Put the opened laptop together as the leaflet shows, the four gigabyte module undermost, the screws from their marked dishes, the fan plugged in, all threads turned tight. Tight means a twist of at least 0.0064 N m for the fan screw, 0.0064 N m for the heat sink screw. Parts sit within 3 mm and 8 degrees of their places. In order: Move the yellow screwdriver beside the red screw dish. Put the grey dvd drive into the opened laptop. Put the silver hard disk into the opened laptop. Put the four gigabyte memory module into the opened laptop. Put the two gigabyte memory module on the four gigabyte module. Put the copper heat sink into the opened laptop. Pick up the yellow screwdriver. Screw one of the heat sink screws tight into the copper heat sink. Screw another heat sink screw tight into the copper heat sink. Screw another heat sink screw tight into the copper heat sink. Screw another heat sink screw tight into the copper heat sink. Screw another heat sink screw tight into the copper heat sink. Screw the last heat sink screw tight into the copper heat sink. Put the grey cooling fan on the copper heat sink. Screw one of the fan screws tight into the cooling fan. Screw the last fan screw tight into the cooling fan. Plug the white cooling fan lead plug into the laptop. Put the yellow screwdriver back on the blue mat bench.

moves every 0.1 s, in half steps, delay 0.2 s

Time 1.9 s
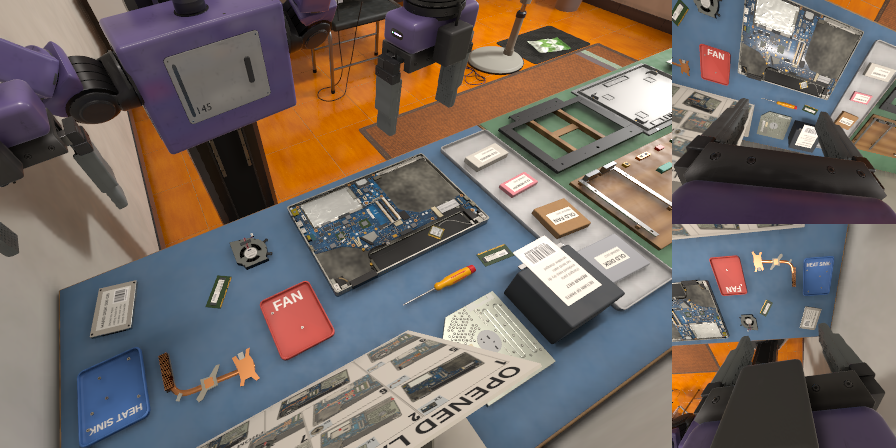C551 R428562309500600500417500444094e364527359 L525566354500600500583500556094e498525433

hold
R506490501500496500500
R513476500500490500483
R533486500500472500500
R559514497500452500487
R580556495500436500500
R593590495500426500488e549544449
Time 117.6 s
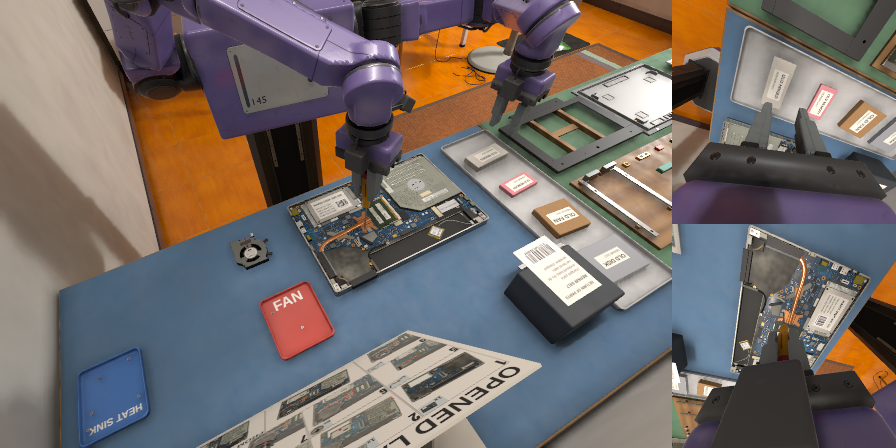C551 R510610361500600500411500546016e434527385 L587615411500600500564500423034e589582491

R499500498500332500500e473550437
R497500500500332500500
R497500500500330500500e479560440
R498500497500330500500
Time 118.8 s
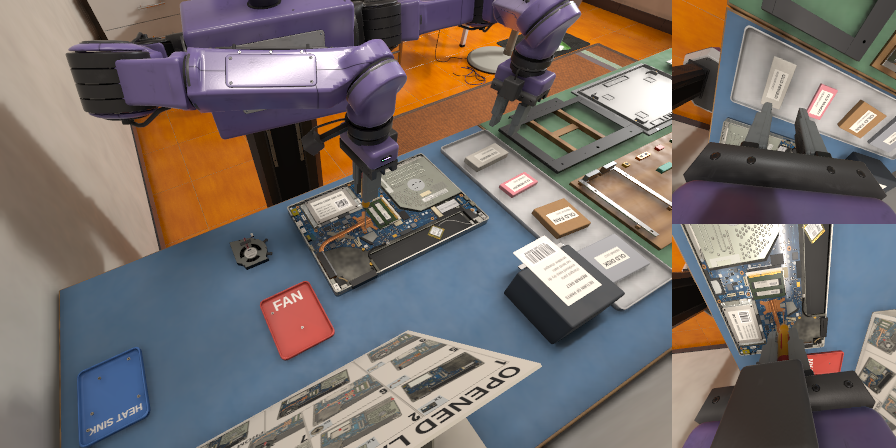C551 R509610360500600501560501420016e425552361 L587615411500600500564500423034e589582491

R502500499500332500500e506572482
R500500500500332500500
R501500502500332500500e513574490
R501500502500330500500
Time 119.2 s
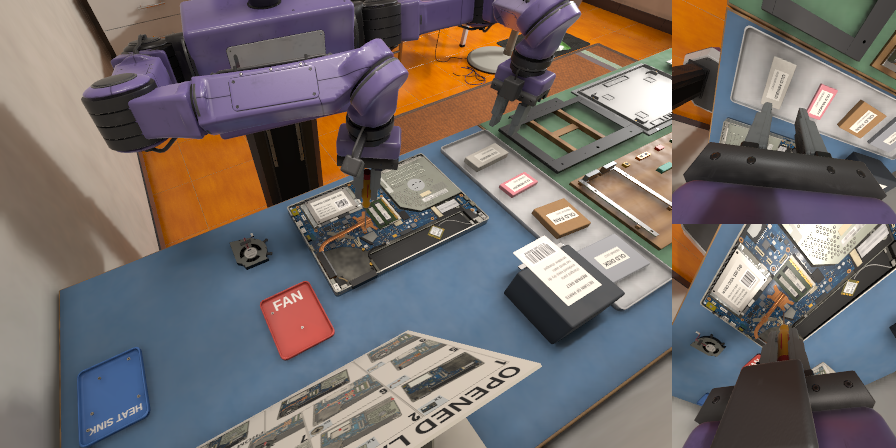C551 R510610360500600500600500497016e426562358 L587615411500600500564500423034e589582491

R501500502500330500500e516572498
R501500502500330500500
R501502502502332499500
R500504500500332500500e510540503
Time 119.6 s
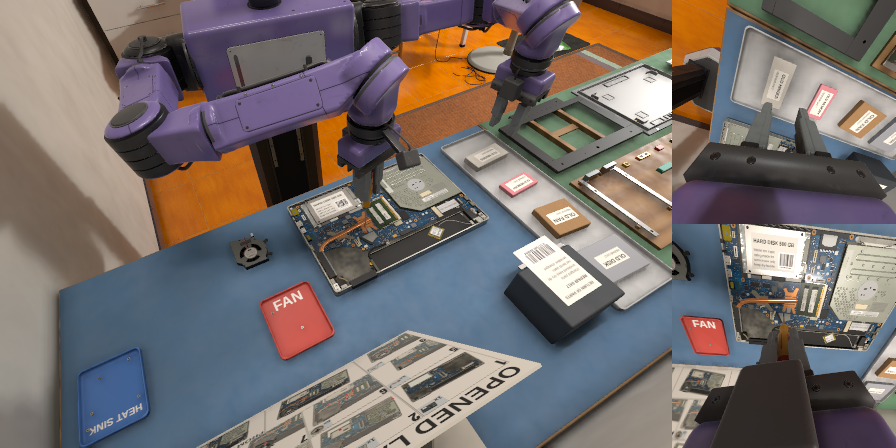C551 R510610360499600500565500576016e428573356 L587615411500600500564500423034e589582491

R500508500500340500500
R498512501500380500500
R498516501500436500500
R500512500500518500500
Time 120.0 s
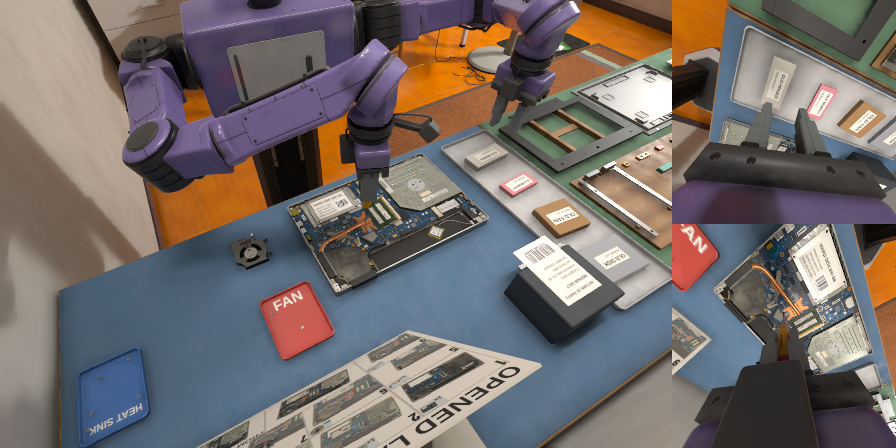C551 R510610360500600500483500599016e430581357 L587615411500600500564500423034e589582491

R500506500500588500500
R500504500500636500500e482446494
R499504498500660500500 Le502498499
R499504498500668500500
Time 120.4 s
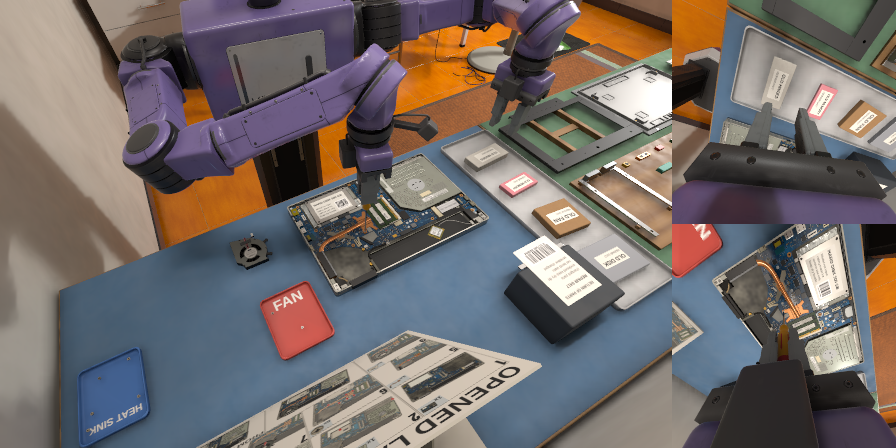C551 R510612360500600500489500599016e430582356 L587615411500600500564500423034e589582491

R499504498500670500500
R499504498500670500500e487432506
R499504498500670500500
R499504498500670500500e491436512
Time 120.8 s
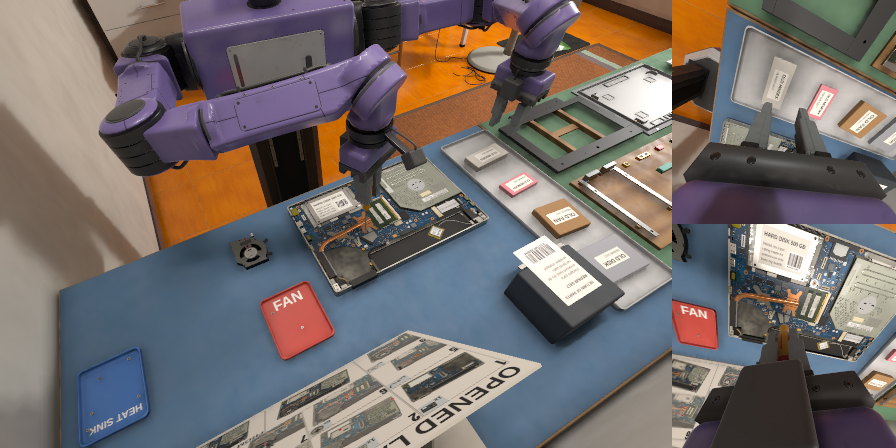C551 R510612360500600500569500572016e427572356 L587615411500600500564500423034e589582491

R499504498500672500500
R497504500500672500500e495434519
R497504500500672500500
R497504500500672500500e500436526
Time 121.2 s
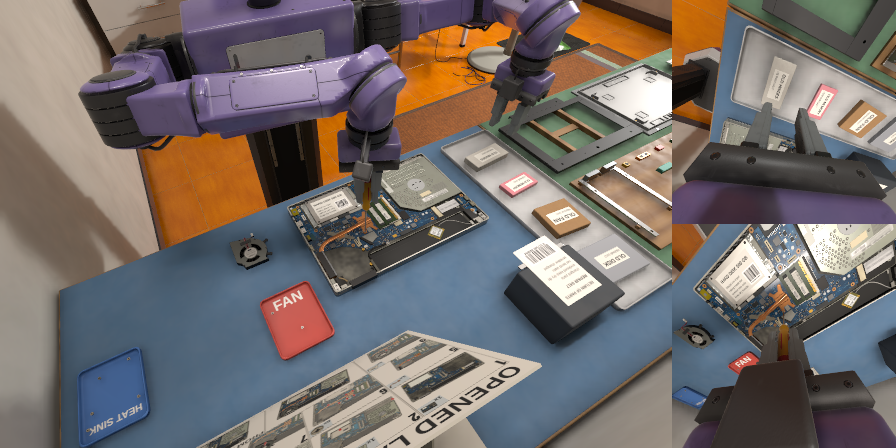C551 R510612360500600500600500491016e426561358 L587615411500600500564500423034e589582492

R498504501500670500500
R498504501500670500500e506438533
R498504501500670500500
R498504501500670500500e512438541
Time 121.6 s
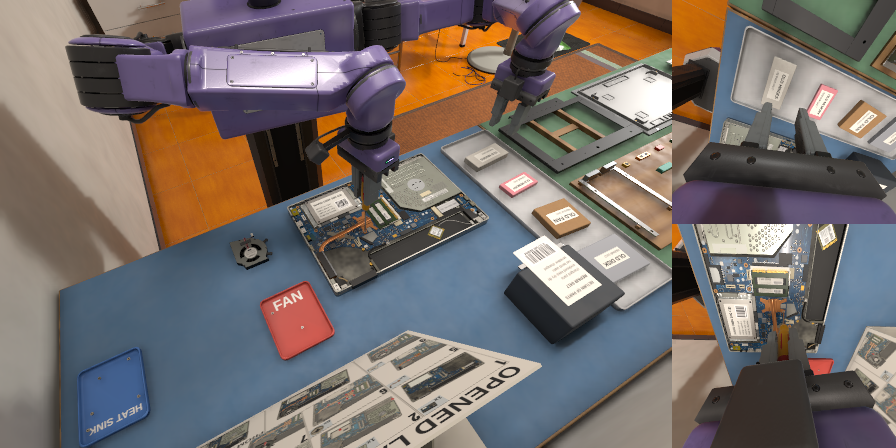C551 R509612360500600500555500417016e426551361 L587615411500600500564500423034e589582491

R498504501500672500500
R500504500500672500500e520442551
R501504502500672500500
R501504502500670500500
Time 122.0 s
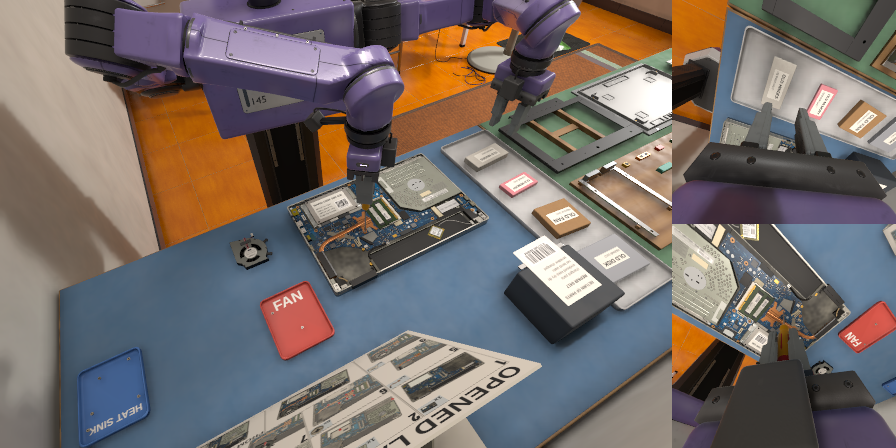C551 R509612360500600500469500405016e427541368 L587615411500600500564500423034e589582491

R501504502500670500500e528452562
R500504500500670500500e528462555
R502504499500670500500
R502504499500670500500e533470558
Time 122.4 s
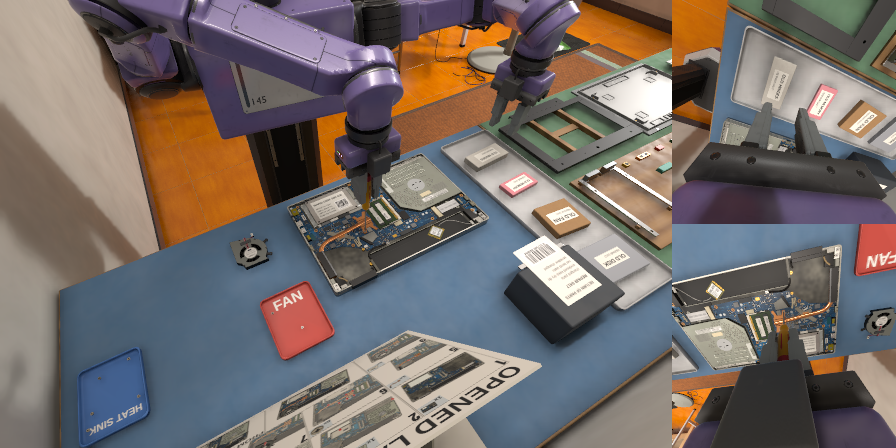C551 R509612360500600500406500465016e431532377 L587615411500600500564500423034e589582491

R502504499500670500500
R500504500498672501500
R502504499498664501500e531482552
R500504500498622501500
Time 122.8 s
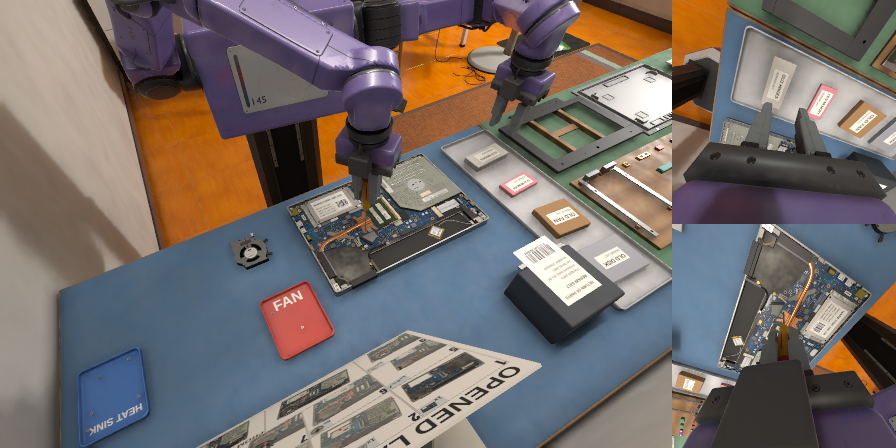C551 R510612360500600500414500551016e435527385 L587615411500600500564500423034e589582491

R500504500500572500500
hold
hold
hold
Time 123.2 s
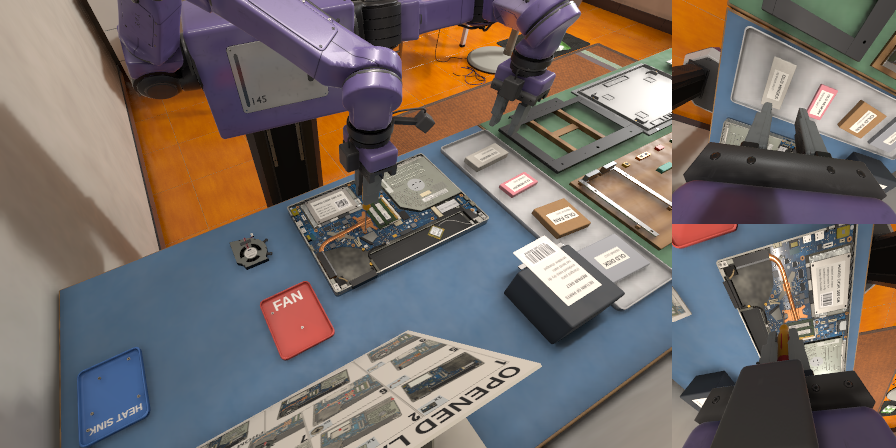C551 R510612360500600500460500592016e439525392 L587615411500600500564500423034e589582492

hold
R500494500500450500500e485506478
R498486501500400500500
R498486501500356500500e463520440
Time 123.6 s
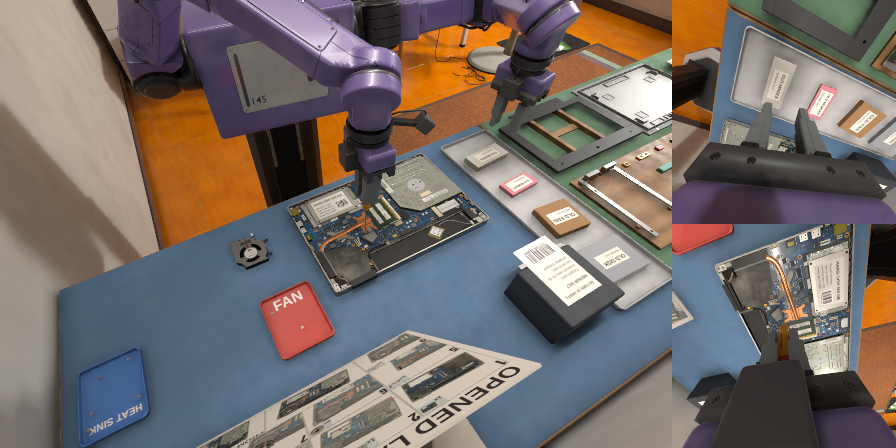C551 R510612360500600500462500593016e439525392 L587615411500600500564500423034e589582492

R498488501500338500500e462528433
R498494501500334500500e464536429
R499498498500332500500
R499498498500332500500
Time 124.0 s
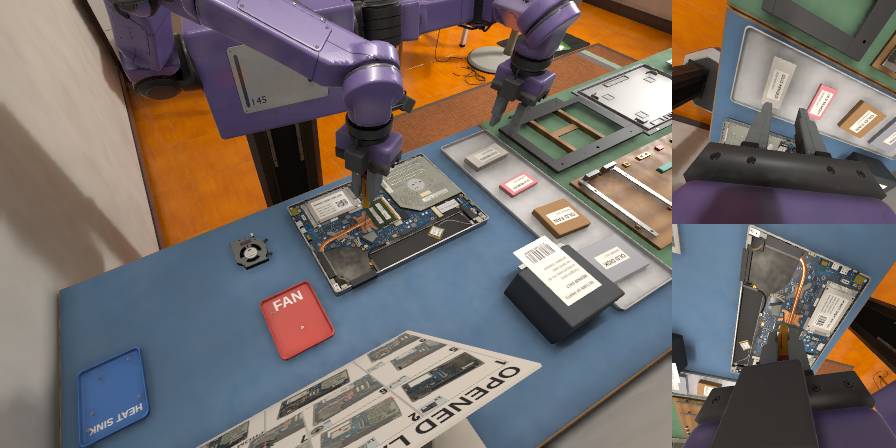C551 R510610361500600500411500546016e434527385 L587615411500600500564500423034e589582491

R497500500500332500500e473550437
R497500500500332500500
R497500500500330500500e479560440
R498500497500330500500
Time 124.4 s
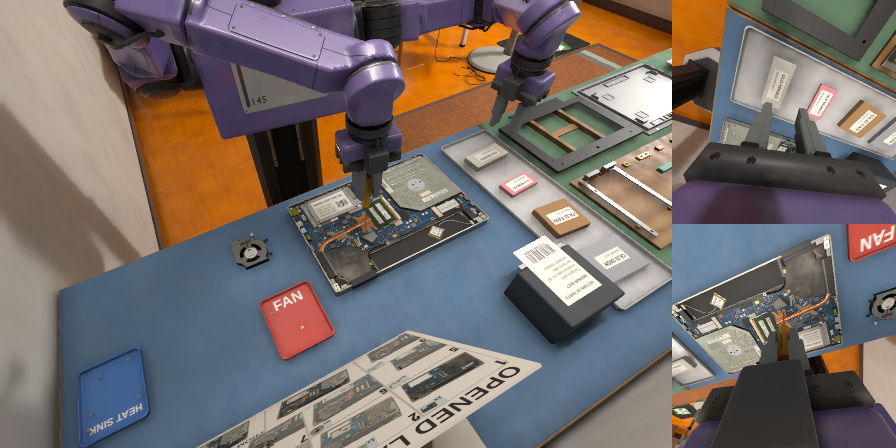C551 R509610361500600500409500459016e430533375 L587615411500600500564500423034e589582491

R499500496500330500500e486564450
R500500497500332500500
R500500497500332500500e493568459
R500500497500332500500
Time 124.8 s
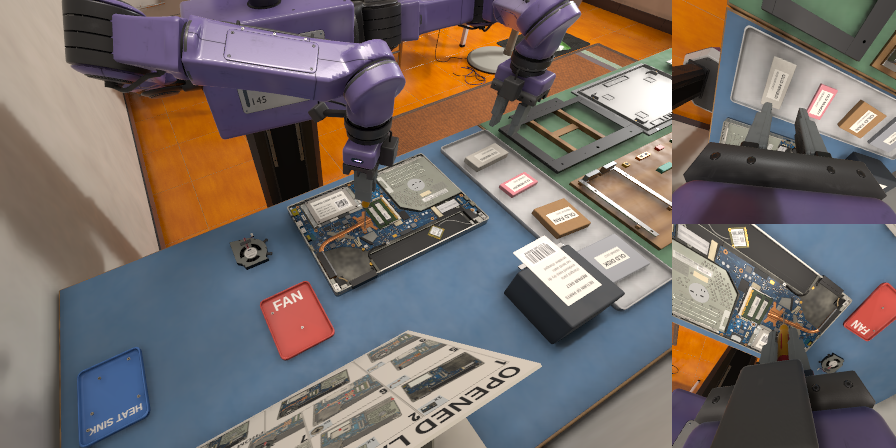C551 R509610360500600500475500403016e426542367 L587615411500600500564500423034e589582492

R500500497500330500500e497572467
R502500499500330500500
R502500499500330500500e504570476
R502500499500332500500
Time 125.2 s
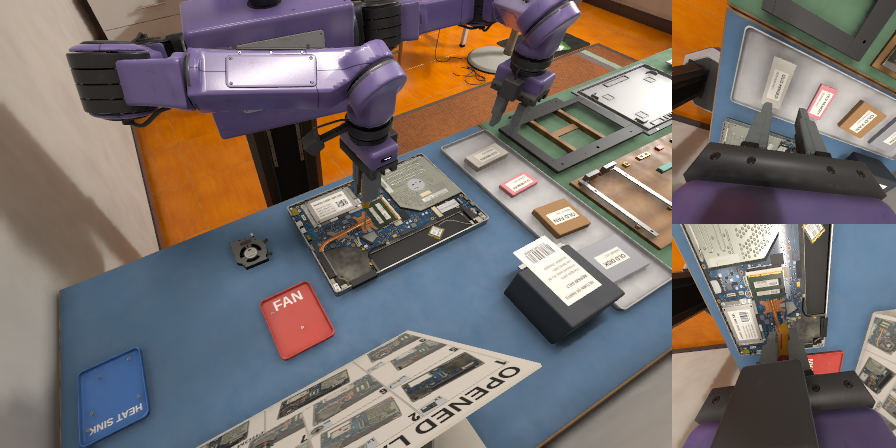C551 R509610360500600501560501420016e425552361 L587615411500600500564500423034e589582492

R502500499500332500500e505570483
R500500500500332500500
R501500502502330499500e513572490
R501500502500330500500e515576493
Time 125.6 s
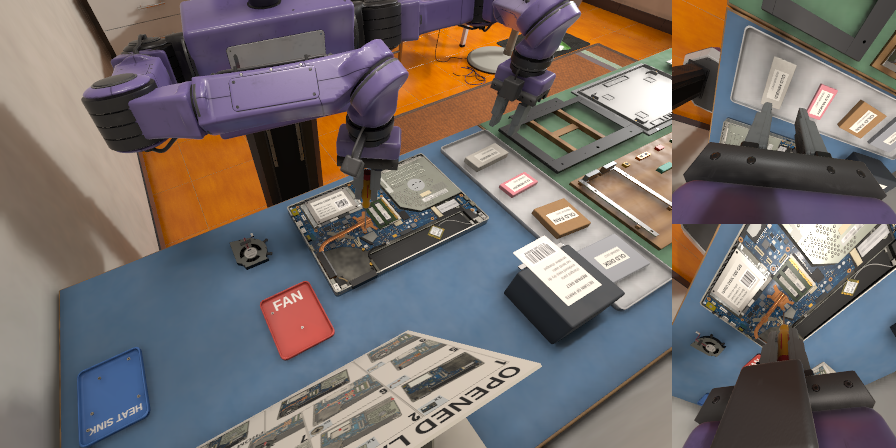C551 R510610360500600500600500497016e426563357 L587615411500600500564500423034e589582492

R501500502500330500500
R501500502500332500500
R501502502500332500500
R501504502500332500500e510542503
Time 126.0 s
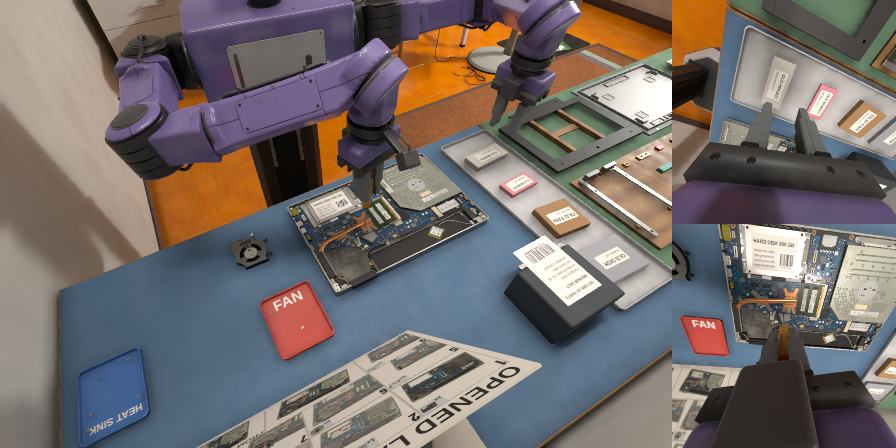C551 R510610360500600500565500576016e428574356 L587615411500600500564501423034e589582492

R500508503502338499500
R498512501500380500500
R498514501500436500500
R500512500500520500500
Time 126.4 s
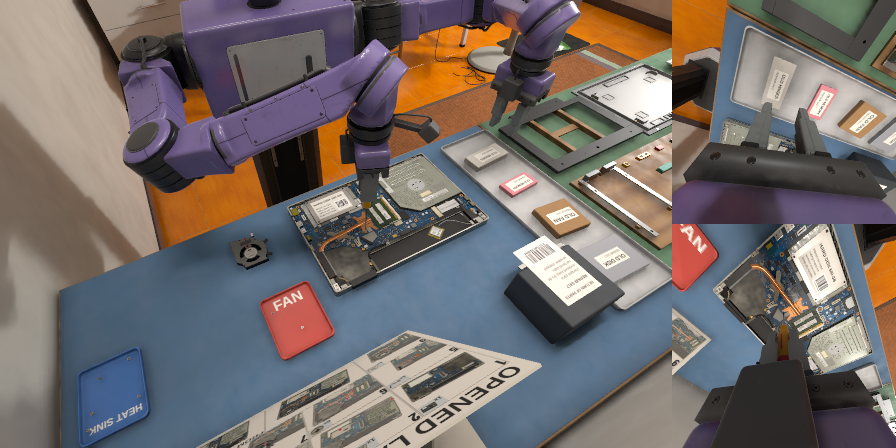C551 R510610360500600500483500599016e430581357 L587615411500600500564500423034e589582492

R500508500500588500500
R499504498500636500500e482446494
R499504498500658500500
R500504497500668500500e484434500
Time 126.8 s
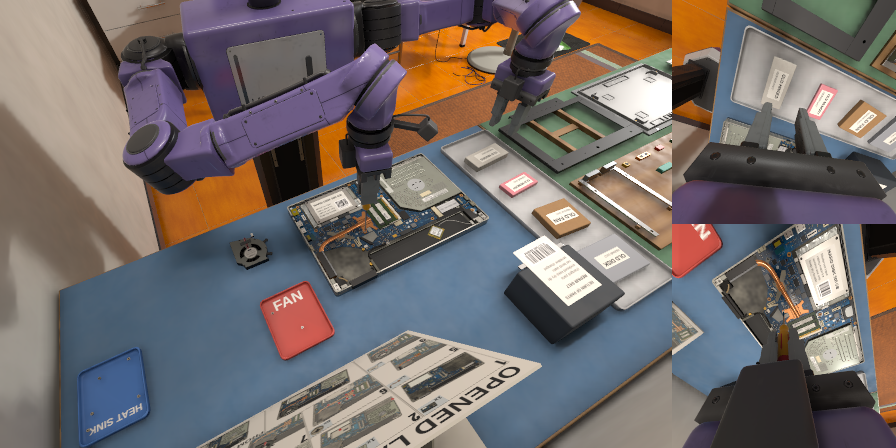C551 R510612360500600500489500599016e430582356 L587615411500600500564500423034e589582491

R499504498500670500500
R499504498500672500500e487434506
R499504498500672500500
R499504498500672500500e491436512
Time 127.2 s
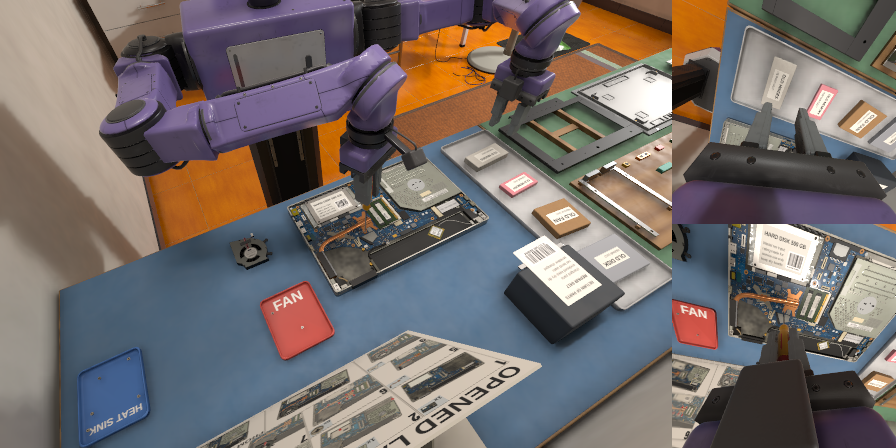C551 R510612360500600500569500573016e427572356 L587615411500600500564500423034e589582492

R499504498500672500500
R497504500500670500500e494436518
R497504500500670500500
R497504500500670500500e499438524
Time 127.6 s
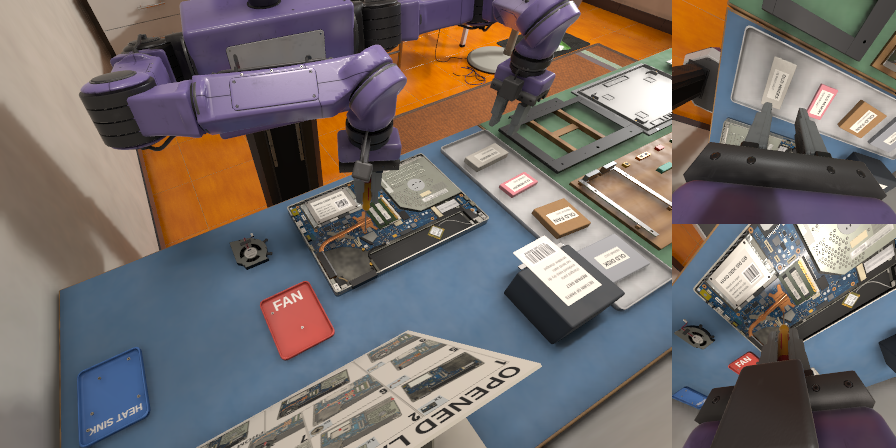C551 R510612360500600500600500491016e426562358 L587615411500600500564500423034e589582491

R497504500500672500500
R498504501500672500500
R498504501500672500500e510436538
R498504501500670500500
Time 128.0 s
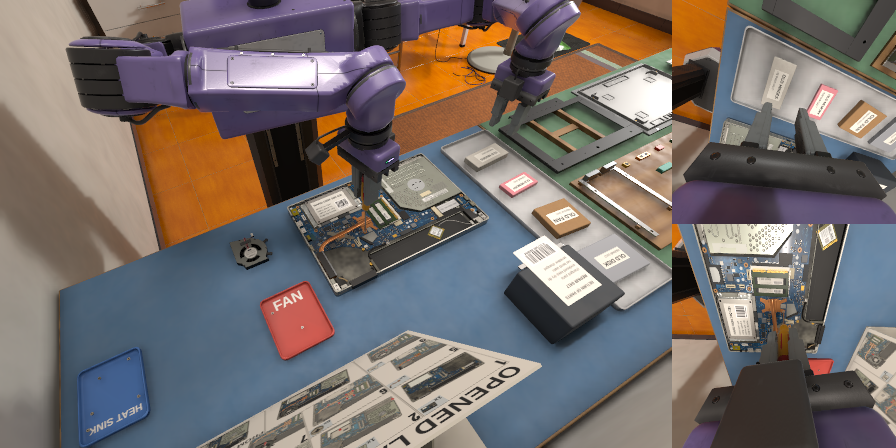C551 R509612360500600500555500417016e426551361 L587615411500600500564500423034e589582492

R498504501500670500500
R500504500500670500500e518442549
R501504502500670500500
R501504502500670500500
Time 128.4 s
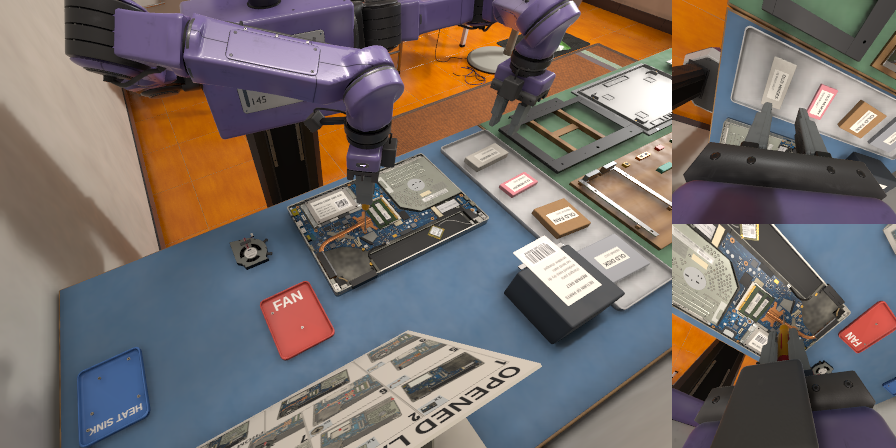C551 R509612360501600500469500405016e427541368 L587615411500600500564500423034e589582491

R501504502500670500500e528452562
R500504500500670500500e529462556
R502504499500672500500
R502504499500672500500e533470558
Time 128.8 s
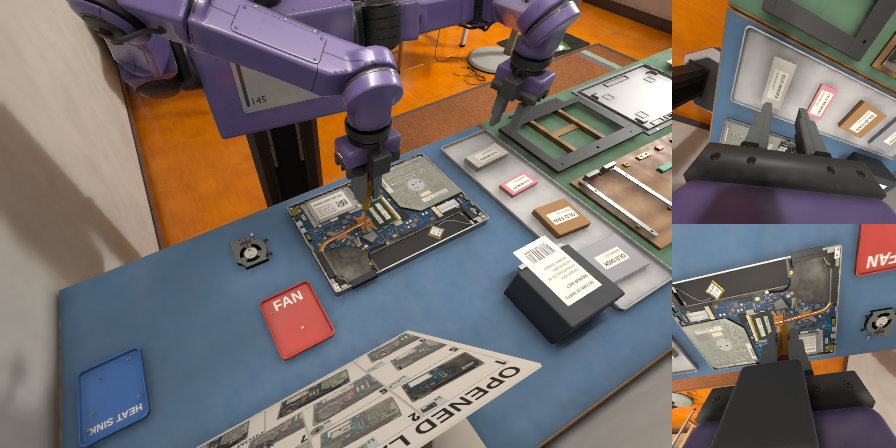C551 R509612360500600500407500464016e430533376 L587615411500600500564500423034e589582491

R502504499500672500500
R500504500498670501500
R502504499498662501500e534482560
R500504500498620501500
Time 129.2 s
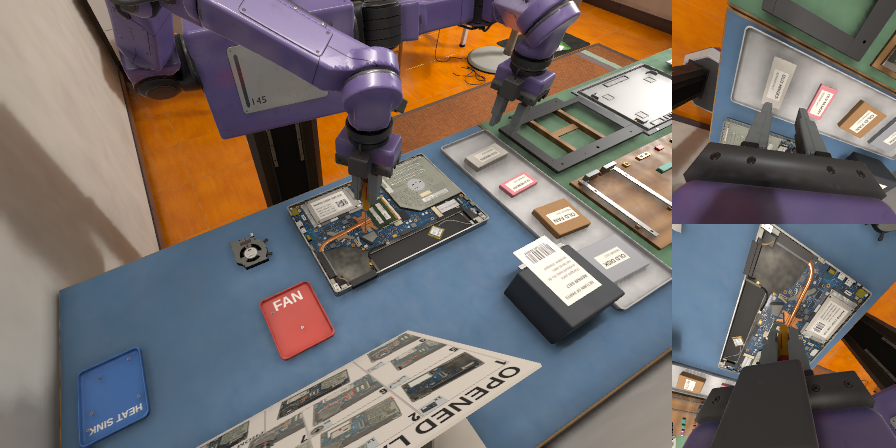C551 R510612360500600500414500552016e435528385 L587615411500600500564500423034e589582491

R500504500500572500500
hold
hold
hold
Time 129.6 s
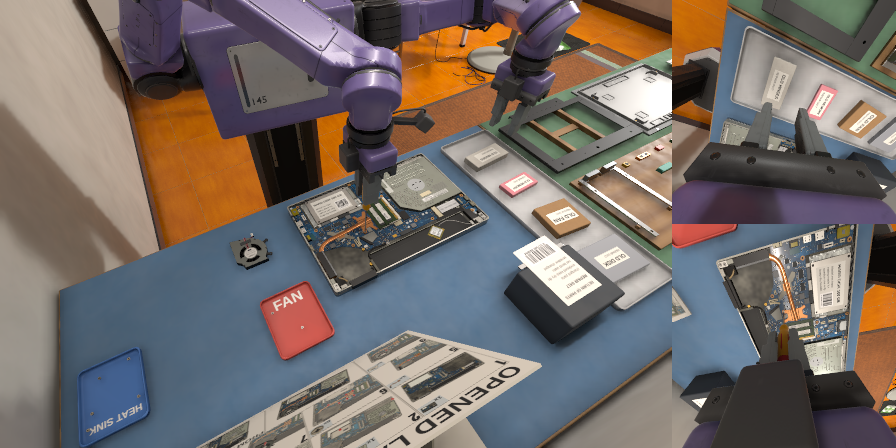C551 R510612360500600500460500592016e439525393 L587615411500600500564500423034e589582491

hold
R500494500500450500500
R498486501500398500500e473508460
R498486501500356500500e464516442
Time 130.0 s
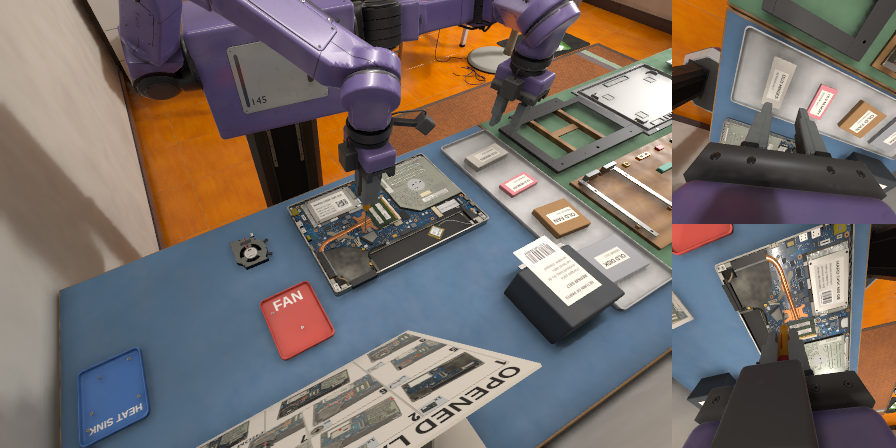C551 R510612360500600500463500593016e439525393 L587615411500600500564500423034e589582491

R497488500500338500500e462524433
R497494500500334500500e466532430
R497498500500332500500
R499500498500332500500e470544432
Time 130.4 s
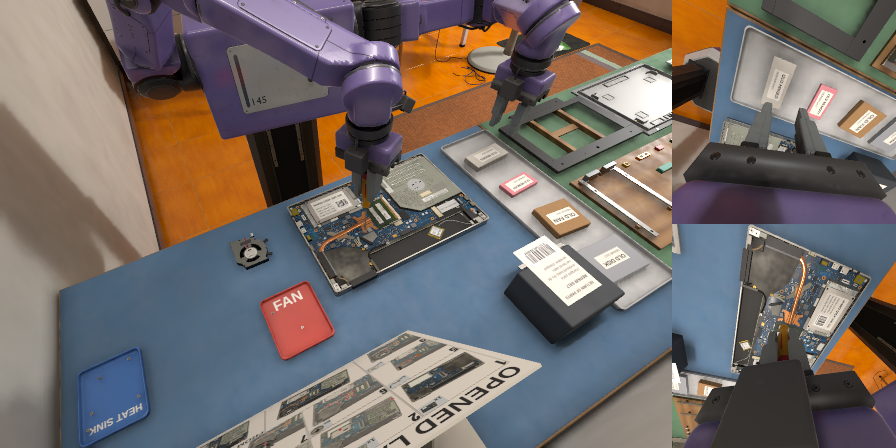C551 R510610361500600500411500546016e435527386 L587615411500600500564500423034e589582491

R499500498500332500500
R499500498500332500500e473554437
R499500498500332500500
R499500498500330500500e479562445
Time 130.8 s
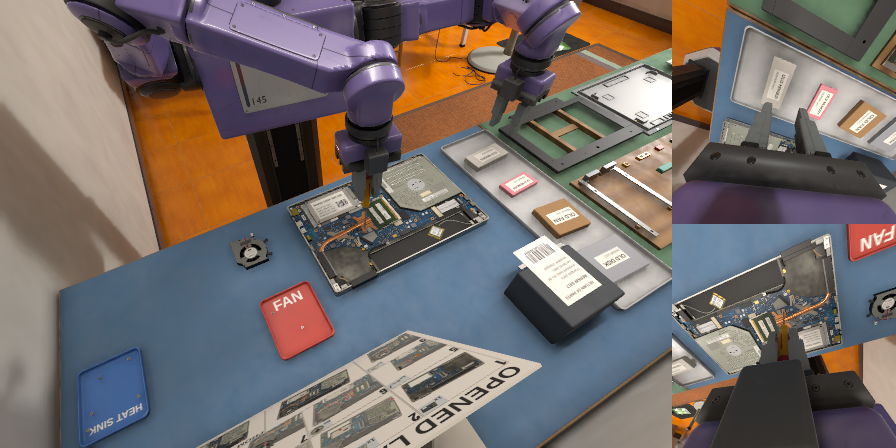C551 R509610360500600500409500459016e430533376 L587615411500600500564500423034e589582492

R499500498500330500500
R499500498500330500500e486566453
R500498497500332500500
R500500497500332500500e493568462
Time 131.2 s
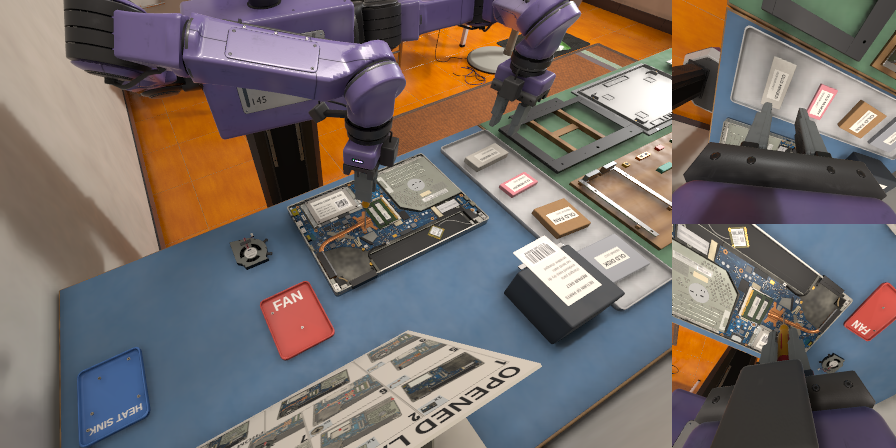C551 R509610360500600500475500403016e427542367 L587615411500600500564500423034e589582492

R500500497500332500500
R502500499500330500500e499572470
R502500499500330500500
R502500499500330500500e503572478
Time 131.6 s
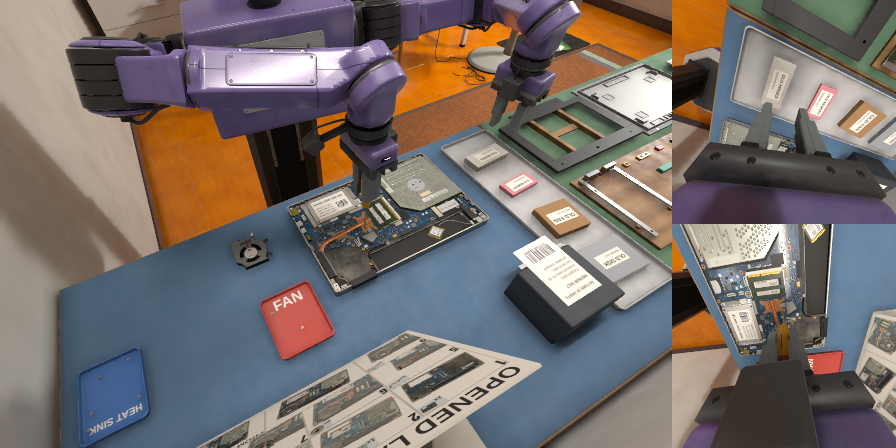C551 R509610360500600500560500420016e426551361 L587615411500600500564500423034e589582492

R502500499500332500500
R502500499500332500500e509572485
R502500499500332500500
R501500502502330499500e514576492
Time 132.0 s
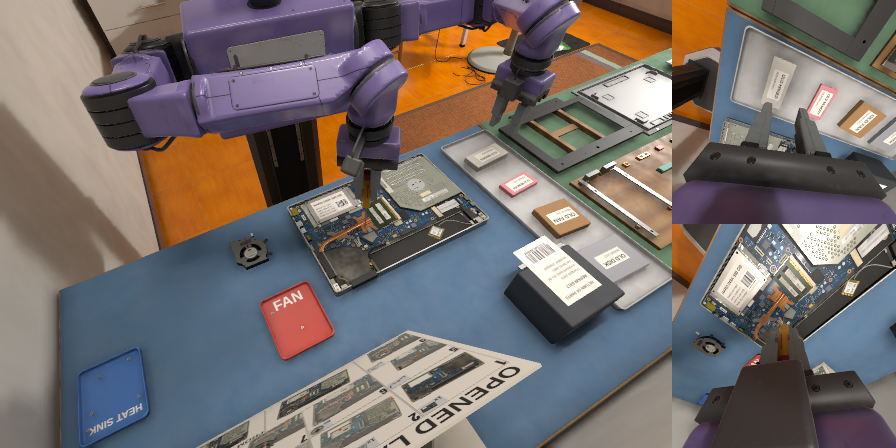C551 R510610360500600500600500497016e426562358 L587615411500600500564500423034e589582491

R501500502500330500500
R500500503500330500500e517572499
R500502503500330500500
R500504503500332500500e511544501
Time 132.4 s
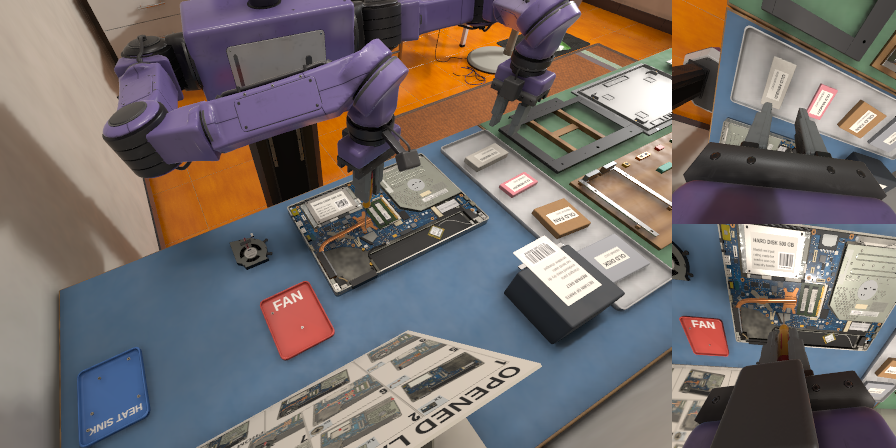C551 R510610360500600500565500576016e428573356 L587615411500600500564500423034e589582491

R501508502500340500500e507530502
R500512500500380500500
R500514500500436500500
R500512500500518500500
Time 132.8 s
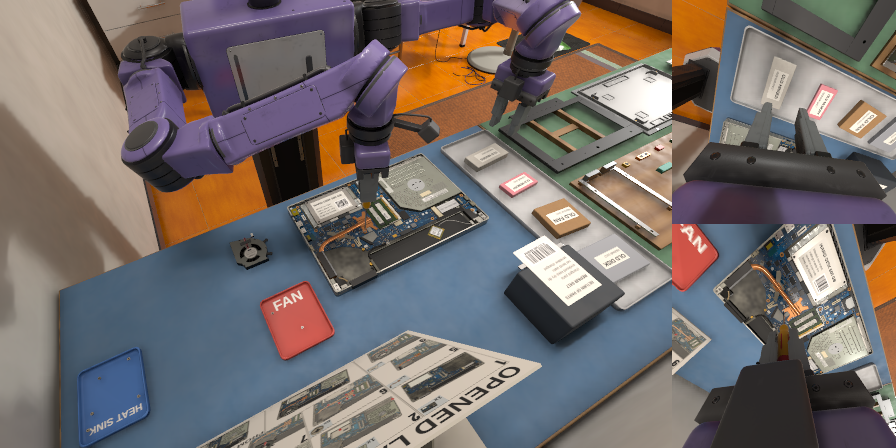C551 R510611360500600500483500599016e430581356 L587615411500600500564500423034e589582491

R500508500500588500500e489470496
R499504498500636500500e483450495
R499504498500660500500 Le500500500
R499504498500668500500
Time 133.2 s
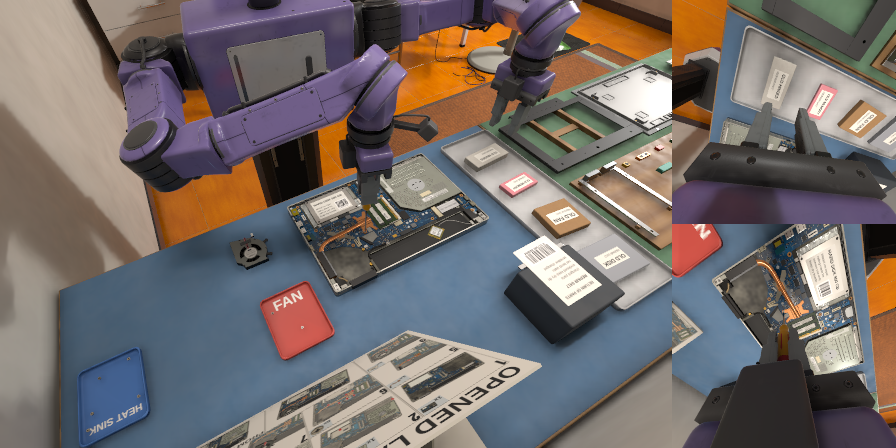C551 R510612360500600500489500599016e430581356 L587615411500600500564500423034e589582491

R499504498500670500500e485432504
R499504498500672500500
R499504498500672500500e490434510
R499504498500672500500
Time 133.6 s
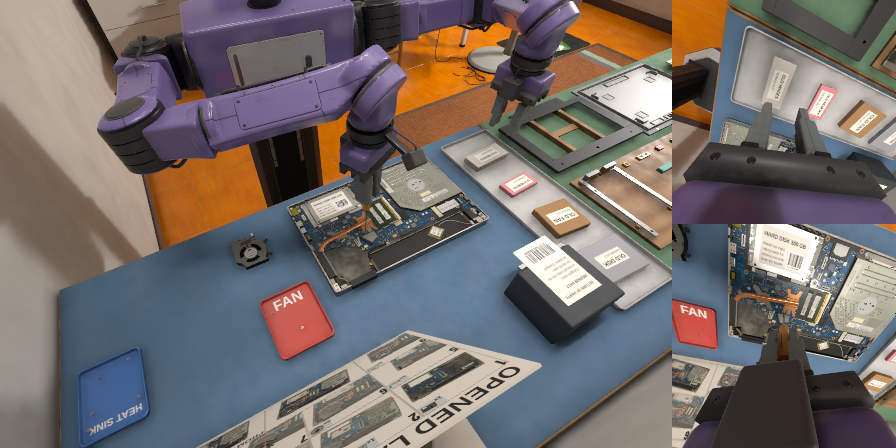C551 R510612360500600500569500573016e427571356 L587615411500600500564500423034e589582491

R497504500502672499500e494436515
R497504500502670499500
R497504500500670500500e497436522
R498504501500670500500
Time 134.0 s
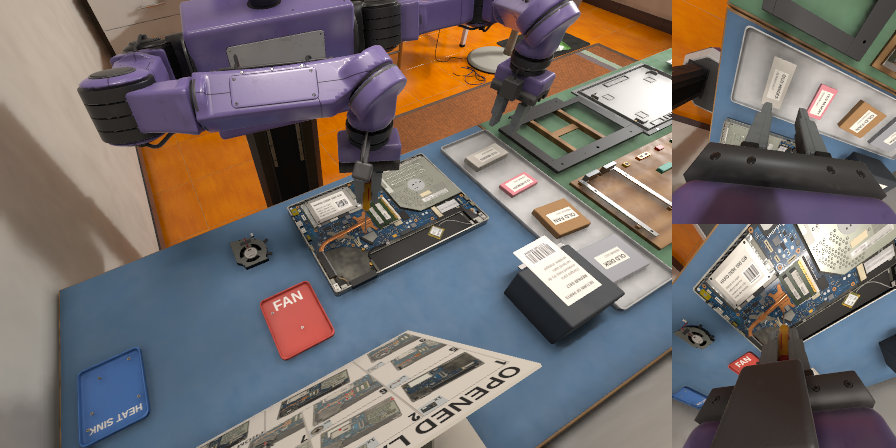C551 R510612360500600500600500491016e426560358 L587615411500600500564500423034e589582491

R498504501501672502500e505436532
R498504501500672500500
R498504501500672500500e510438538
R498504501500670500500
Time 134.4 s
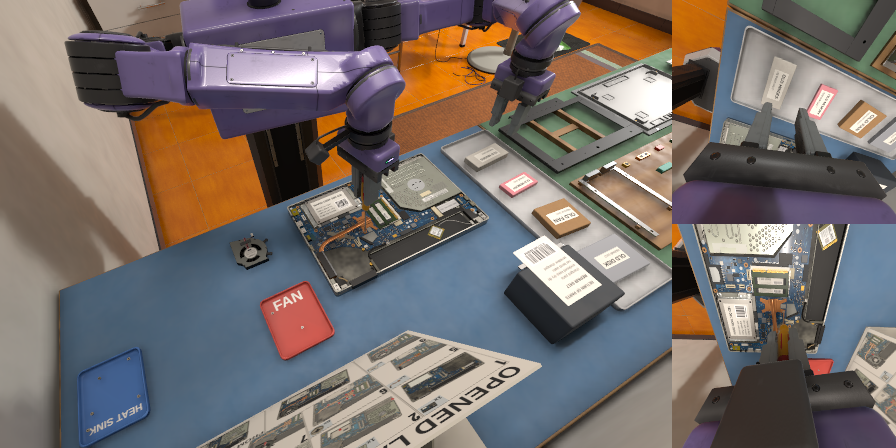C551 R509612360500600500555500417016e426550362 L587615411500600500564500423034e589582491

R498504501500670500500
R500504500500670500500e521442552
R501504502500672500500
R501504502500672500500e527452557
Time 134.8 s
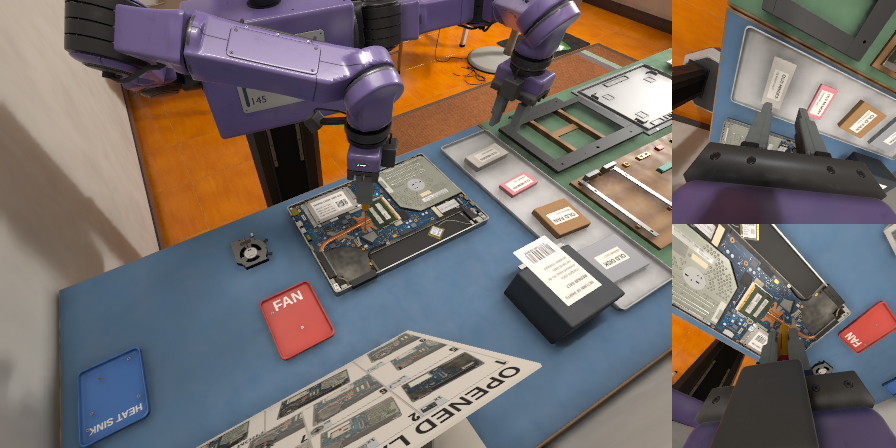C551 R509612360500600500469500405016e427540368 L587615411500600500564500423034e589582491

R500504500500670500500
R500504500500670500500e529464556
R500504500500670500500
R502504499500670500500e534470560
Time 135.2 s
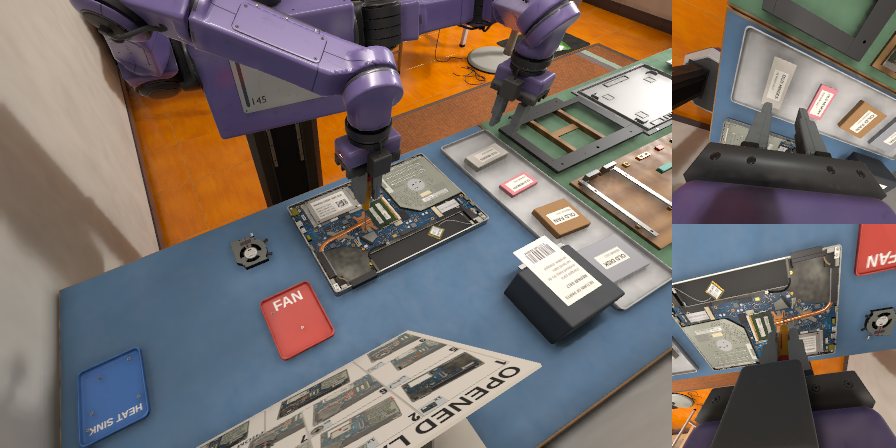C551 R509612360500600500406500465016e431532377 L587615411500600500564500423034e589582491

R502504499500670500500
R502504499500672500500e538478564
R502504499500664500500e531486549
R500504500498622501500
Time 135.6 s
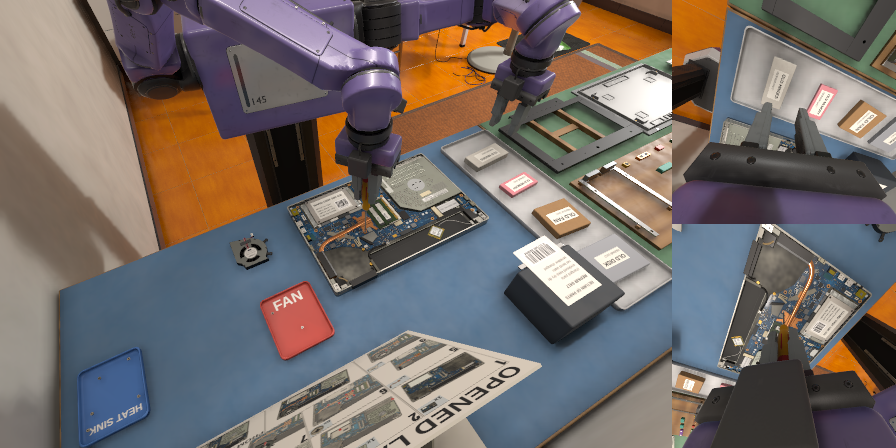C551 R510612360500600500414500551016e435527386 L587615411500600500564500423034e589582491

hold
hold
R500504500500510500500
hold
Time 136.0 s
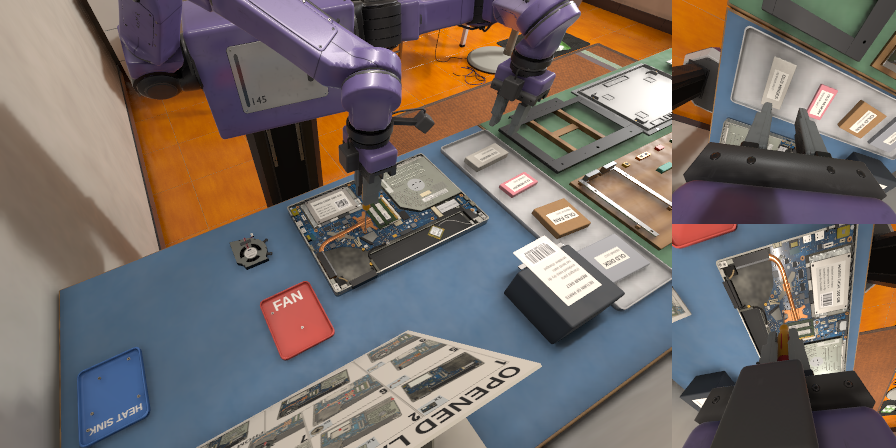C551 R510612360500600500460500592016e439525393 L587615411500600500564500423034e589582491

hold
hold
R500494500500450500500
R498486501500400500500e471510457
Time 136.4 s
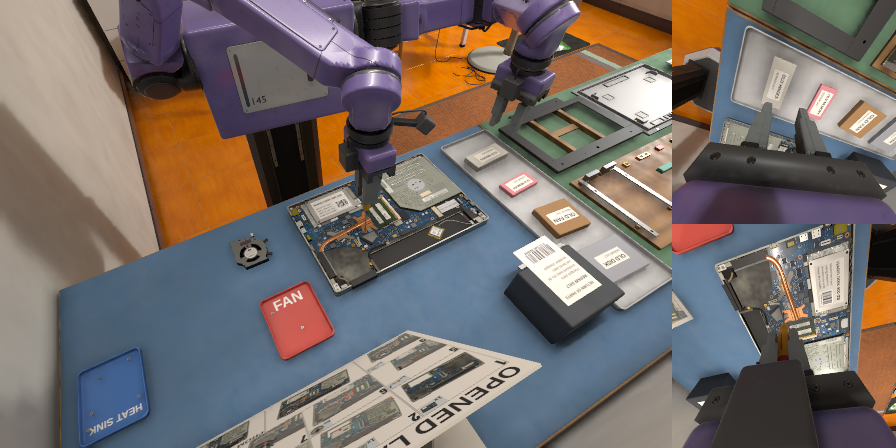C551 R510612360500600500462500593016e440525393 L587615411500600500564500423034e589582491

R498484501500358500500e462518438
R497488500500340500500e458526431
R496494498500334500500e463532430
R497498500500332500500
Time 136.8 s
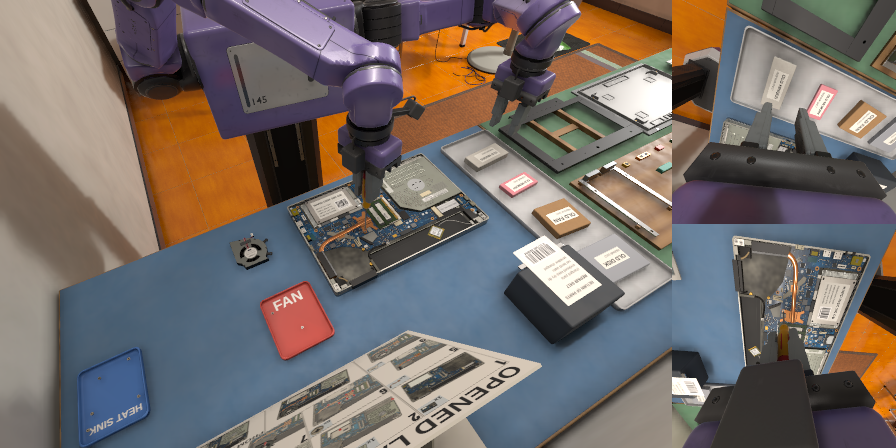C551 R510611361500600500423500564016e436526389 L587615411500600500564500423034e589582491

R499498498501332502500e470544432
R499500498500332500500
R499500498500332500500e475554439
R498500497500330500500
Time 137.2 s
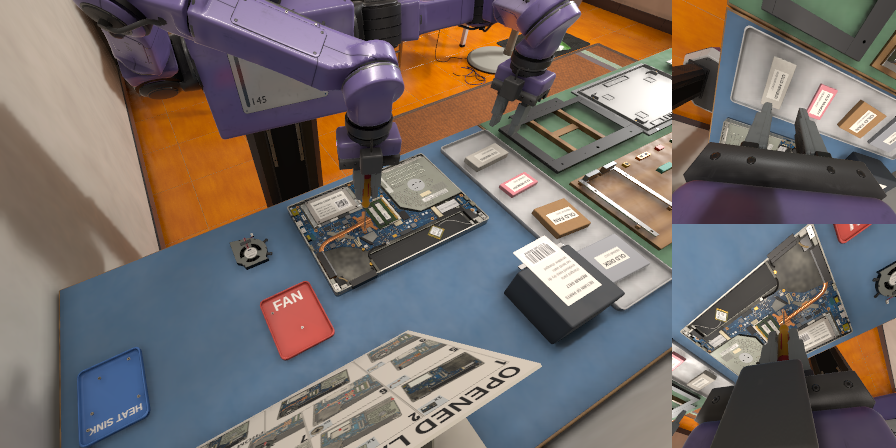C551 R509610361500600500402500481016e431531378 L587615411500600500564500423034e589582491

R499500498500330500500e481562446
R499500498500330500500
R500504497500332500500e487568451
R500508497500340500500
